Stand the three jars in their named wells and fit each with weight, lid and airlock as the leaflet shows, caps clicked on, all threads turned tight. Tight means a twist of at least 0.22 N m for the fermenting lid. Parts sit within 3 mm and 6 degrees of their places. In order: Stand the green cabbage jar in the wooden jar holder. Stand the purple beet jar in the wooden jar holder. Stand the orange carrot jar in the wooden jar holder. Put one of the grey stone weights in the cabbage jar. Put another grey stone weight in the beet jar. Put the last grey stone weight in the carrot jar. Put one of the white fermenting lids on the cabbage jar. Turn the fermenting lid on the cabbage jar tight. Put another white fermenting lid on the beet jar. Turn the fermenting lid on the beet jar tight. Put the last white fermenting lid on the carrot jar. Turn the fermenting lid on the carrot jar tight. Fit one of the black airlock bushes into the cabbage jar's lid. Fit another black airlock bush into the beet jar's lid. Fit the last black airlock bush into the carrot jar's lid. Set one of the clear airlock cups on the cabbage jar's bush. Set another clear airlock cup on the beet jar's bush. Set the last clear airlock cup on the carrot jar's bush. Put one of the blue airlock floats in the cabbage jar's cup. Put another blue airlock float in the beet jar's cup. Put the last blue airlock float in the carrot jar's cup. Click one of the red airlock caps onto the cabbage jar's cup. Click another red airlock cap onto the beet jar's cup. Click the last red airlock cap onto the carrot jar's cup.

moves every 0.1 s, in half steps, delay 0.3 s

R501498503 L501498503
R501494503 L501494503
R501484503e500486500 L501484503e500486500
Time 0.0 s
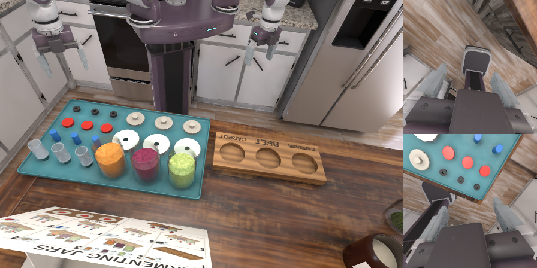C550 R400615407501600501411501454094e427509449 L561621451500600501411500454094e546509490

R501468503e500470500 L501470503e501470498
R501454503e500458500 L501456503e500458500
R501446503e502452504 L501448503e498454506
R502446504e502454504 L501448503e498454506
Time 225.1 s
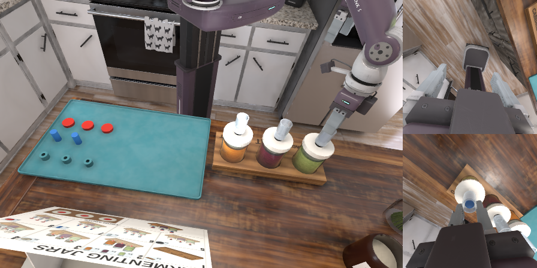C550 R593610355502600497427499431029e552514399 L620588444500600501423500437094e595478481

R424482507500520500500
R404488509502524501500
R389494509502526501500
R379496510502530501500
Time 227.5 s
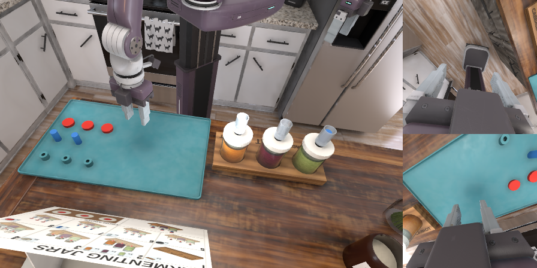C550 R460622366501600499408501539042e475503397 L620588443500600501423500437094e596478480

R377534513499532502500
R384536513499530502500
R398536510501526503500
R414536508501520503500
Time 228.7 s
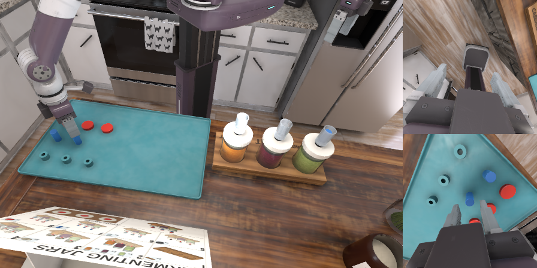C550 R406644370501600501436500577042e444537402 L619588444500600501423500437094e596478481

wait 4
R503498502
hold
R503498502
hold
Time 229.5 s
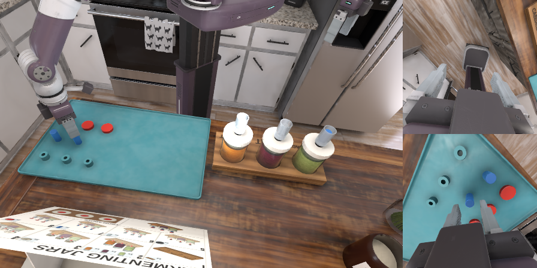C550 R406644370500600501436500577042e444537402 L619588444500600501423500437094e596478480

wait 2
R502508504
R502520504
R503526502
R502522501
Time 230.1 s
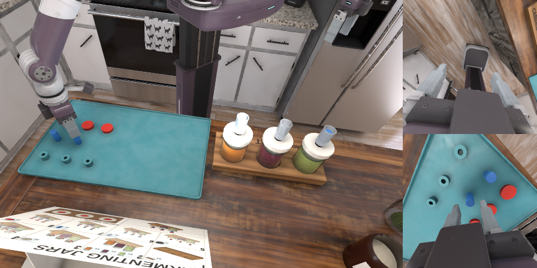C550 R406644370500600500436500577042e444537402 L619588444500600501423500437094e596478480

R502512501
R501502503
hold
R501498503498500499469
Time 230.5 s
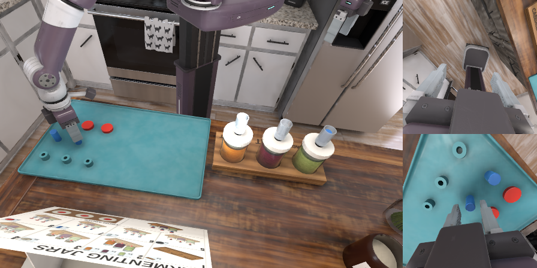C550 R407649370500600501436500577042e444541402 L619588443500600501423500437094e596478480

hold
hold
hold
hold
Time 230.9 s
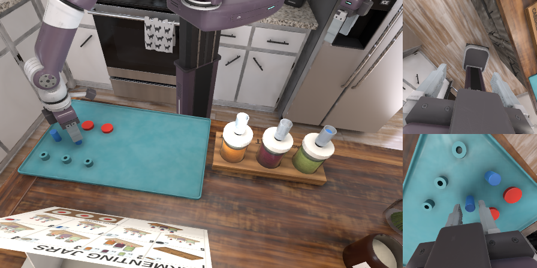C550 R406650370500600500436500576022e443542402 L620588444500600501423500437094e596478480

hold
R502492501
R503484502
R512470500499498502500
R523460501500494500500
R540452500500490500500
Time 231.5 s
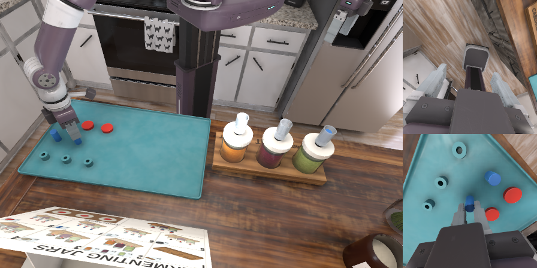C550 R406649370500600500436500577020e443542402 L619588444500600501423500437094e596478480

R559450498500486500500
R579450496501480498500
R596450496501474498500
R611450494501470498500
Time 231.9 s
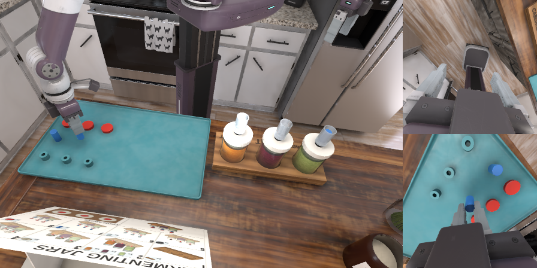C550 R412641370499600499432500573020e446532401 L619588444500600501423500437094e596478480

R623450494501468498500
R628452495501466498500
R628452495501466498500
R629450493502466497500
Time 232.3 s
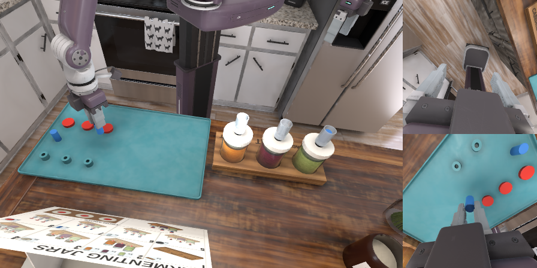C550 R433631368499600499419500559020e456517399 L620588444500600501423500437094e596478480

R629450493502466497500
R626452494501466498500
R626452494499466497500
R628450495499466497500
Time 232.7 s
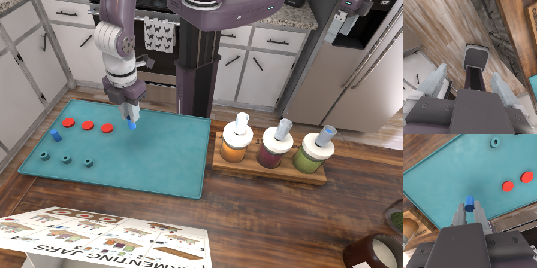C550 R455622367499600500409499541020e473504398 L620588443500600501423500437094e596478480

R628450495502466497500
R628450495502466497500
R628450495501466498500
R628450495499466497500
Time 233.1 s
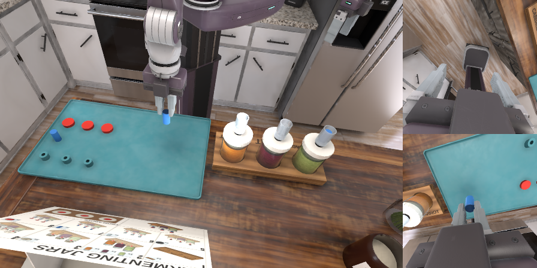C550 R484611365499600500401499515020e490494399 L620588443500600501423500437094e596478480

R628452495499466497500
R628458495502466497500
R629468493502466497500
R629482493501466498500
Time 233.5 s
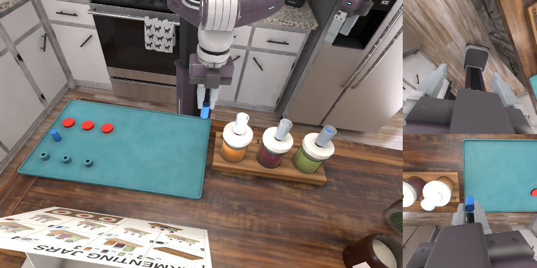C550 R510601363499600500400499491020e506488404 L620588443500600501423500437094e596478480

R626494494499466497500
R619500494499468497500
R608504496499472497500
R592506498499476497500
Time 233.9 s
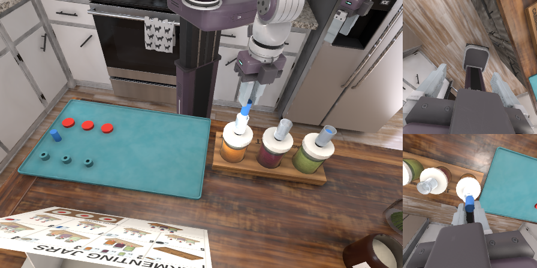C550 R536596361498600500406498467020e519487406 L620588444500600501423500437094e595478480

R573508498501480498500
R553510499501484498500
R536512500498490499500
R519510500
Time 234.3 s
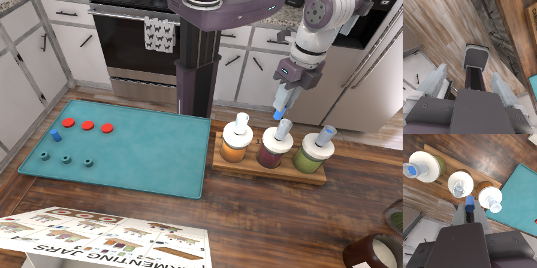C550 R557597360499600500414499450020e530492404 L620588444500600501423500437094e595478481

R506508502
hold
hold
hold
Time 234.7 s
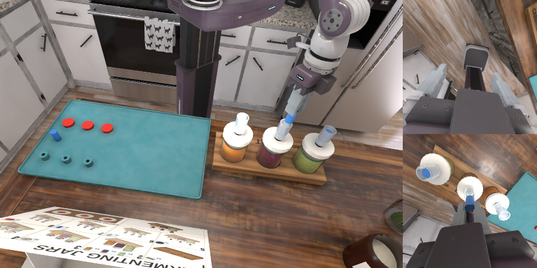C550 R564599359499600500417499445020e535496403 L620588444500600501423500437094e595478481

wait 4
R496498502
hold
hold
hold
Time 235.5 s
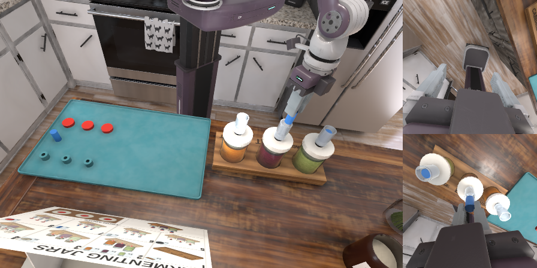C550 R564600359499600500417499445020e535496403 L620588444500600501423500437094e595478481

R499508502
R499518502
R499524502
R499524502
R498526503
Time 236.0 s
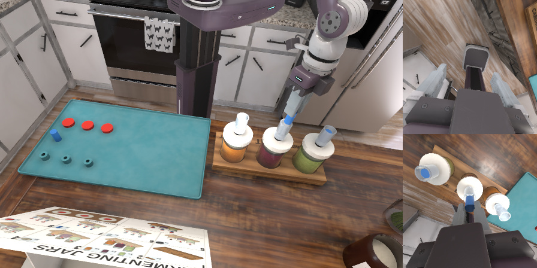C550 R564600359499600500417499445020e535496402 L620588444500600501423500437094e595478481

R498526503
R499522502
R499520502
R501512503
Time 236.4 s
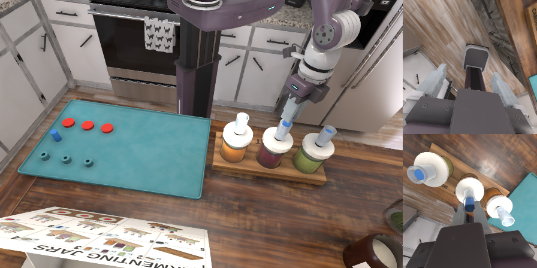C550 R563606359499600500417499445020e536500401 L620588443500600501423500437094e595478481

hold
hold
hold
R499498502500500500510
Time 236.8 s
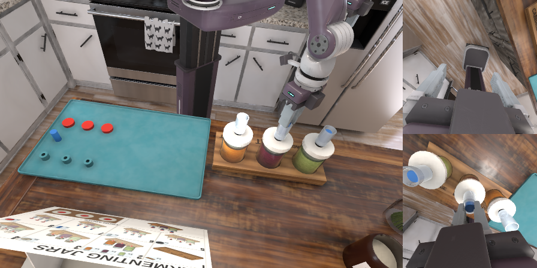C550 R564611359499600500417499445020e537502399 L620588444500600501423500437094e595478481

R499498502500500500508
hold
hold
hold
R499494502
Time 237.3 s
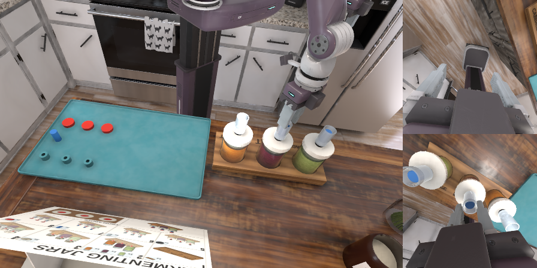C550 R564611359499600500417499445030e537502399 L620588444500600501423500437094e595478481

R493488503
R488484504500502500500
R476480504500506500514
R459480504500510500500
R439482506500514500500
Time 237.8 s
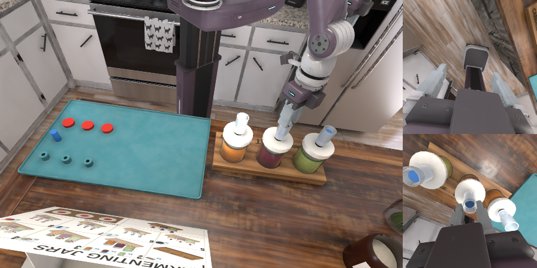C550 R563610359499600500417499445028e537502400 L620588444500600501423500437094e595478481

R421486508500520500500
R404490509500524500500
R388496511502528501500
R379498510502530501500
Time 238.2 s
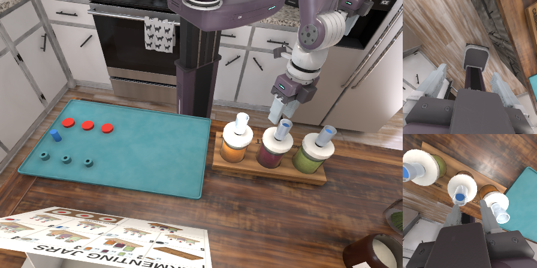C550 R557607360500600500414499449042e532497401 L620588444499600501423500437094e595478481

R375498509500532500500
R374502511499532502500
R374510511501532503500
R374518511501532503500
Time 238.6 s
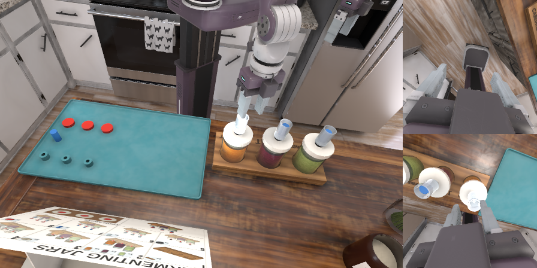C550 R534605362500600500405500468042e520492401 L620588444499600501423500437094e596478481

R374526511501532503500
R374530511499532502500
R374530511499532502500
R373530512501532503500
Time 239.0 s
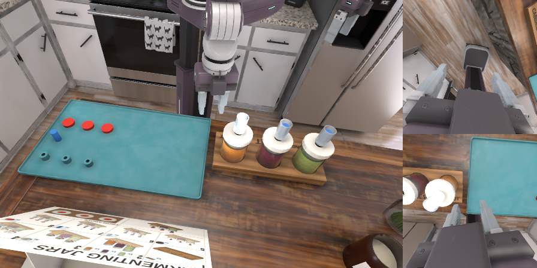C550 R508607363501600500400501490042e505491401 L620588444499600501423500437094e596478480

R373530512501532503500
R373530512501532503500
R373530512498532503500
R373530512498534503500
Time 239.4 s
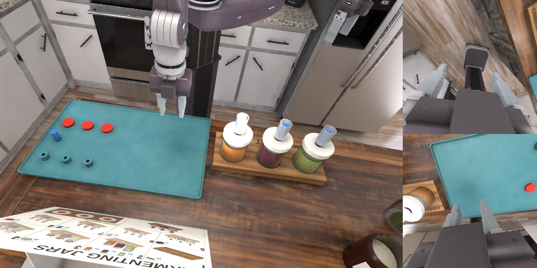C550 R485613365501600500401501510042e489496399 L620588443499600501423500437094e596478480

R375528512501534503500
R374528511501532503500
R373530512501532503500
R373530512499532502500
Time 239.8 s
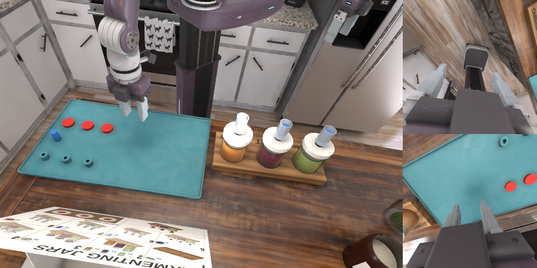C550 R456620367501600500407501536042e473503399 L620588443500600501423500437094e596478480

R374530511498532503500
R375530512499532504500
R378530511501532503500
R385530511501530503500
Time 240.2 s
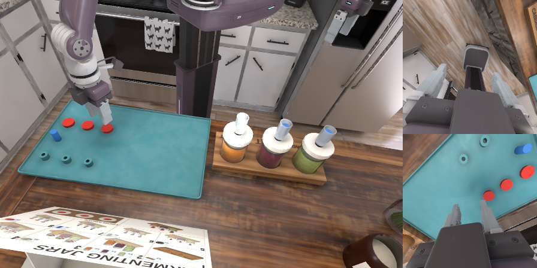C550 R430627369502600500417501556042e457514401 L620588443500600501423500437094e596478480

R396530509499526502500
R415530506498522503500
R434530507498516503500
R453528505501512503500
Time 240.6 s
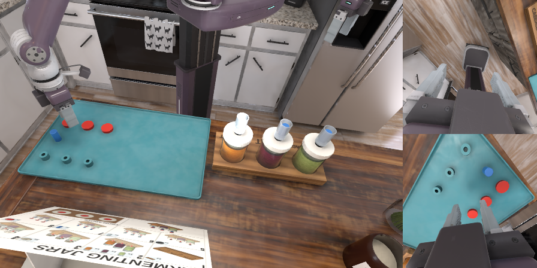C550 R405633371501600501432500573042e444529404 L619588444500600501423500437094e596478480

R472528503501508503500
R487524501
R496516499
R499508502
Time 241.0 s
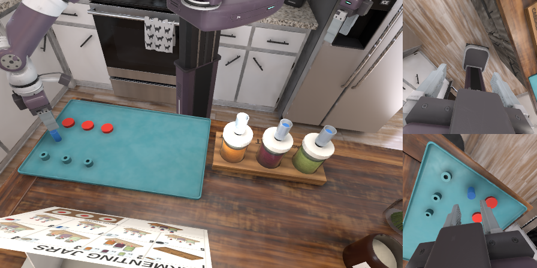C550 R391640373501600500442500581042e438545406 L619588444500600501423500437094e596478481

hold
hold
hold
hold
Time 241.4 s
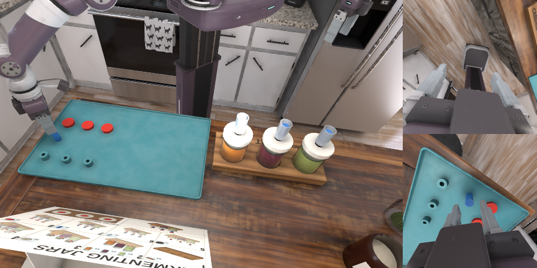C550 R389644373500600500443500582042e438551407 L619588444500600501423500437094e596478481

hold
R504498501
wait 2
R503496502
hold
R503498502
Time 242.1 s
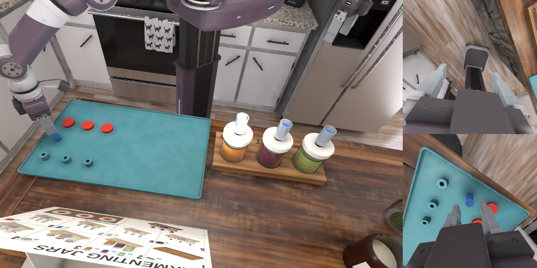C550 R389644372500600500443500582042e438551407 L619588444500600501423500437094e596478480

R503510502
R503520502
R503524502
R502520501
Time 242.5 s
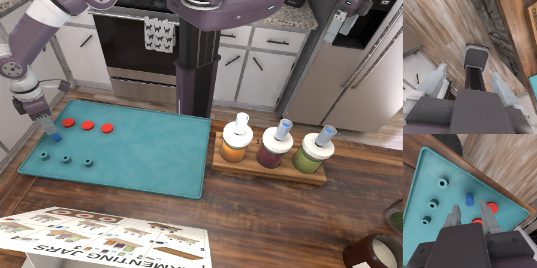C550 R389644372500600500443500582042e438551406 L619588444500600501423500437094e596478480

R502512501
hold
hold
R502498504500500500469
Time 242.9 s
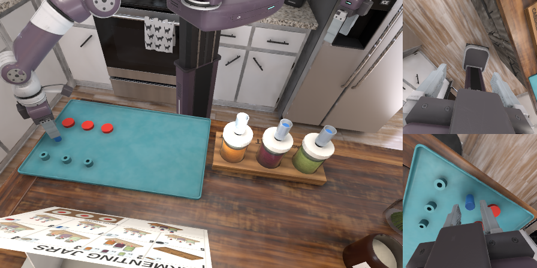C550 R389648373500600501443500582042e438556407 L619588444500600501423500437094e596478480

hold
R502498501
hold
hold
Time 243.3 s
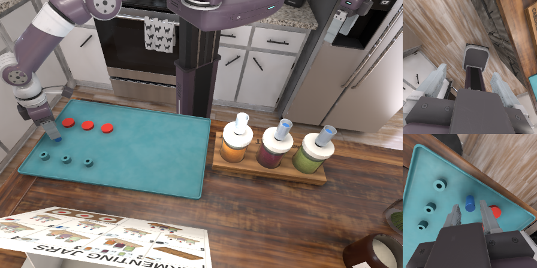C550 R389649372500600500443500582037e438557407 L619588444500600501423500437094e596478480

hold
R502492504
R503484502
R513472502498498499500
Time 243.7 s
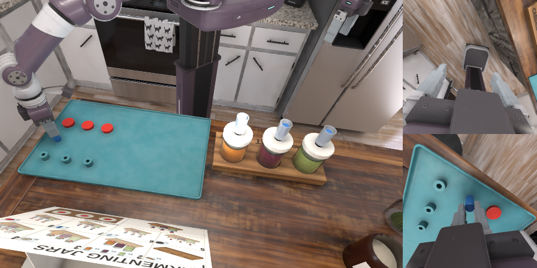C550 R389649372500600501443500582020e438557407 L619588444500600501423500437094e596478480

R526464500498494499500
R546456499500488500500
R565456499500484500500
R585454498501480498500
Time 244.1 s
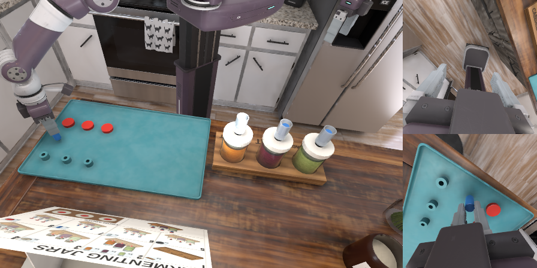C550 R391646372500600500442500581020e438553406 L619588444500600501423500437094e596478480

R600454496501476498500
R613454495501470498500
R623456494501468498500
R626456494501468498500
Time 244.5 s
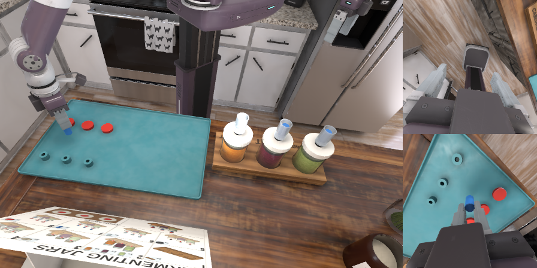C550 R405637371499600499432500574020e443534404 L619588444500600501423500437094e596478480

R628456495501468498500
R628456495502468497500
R628456495502466497500
R626456494501466498500
